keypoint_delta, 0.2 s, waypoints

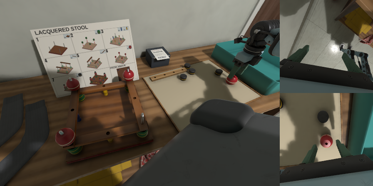R 478 397 503, 0 100 0, 89 0 46, 62. L -536 313 -287, 0 100 0, 78 0 63, 110. Base. Head -39 47. Camera 469, 0 73 68, 100 0 0

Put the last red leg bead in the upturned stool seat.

R500524500500500500500500500 L500500500 B500500500 E500500
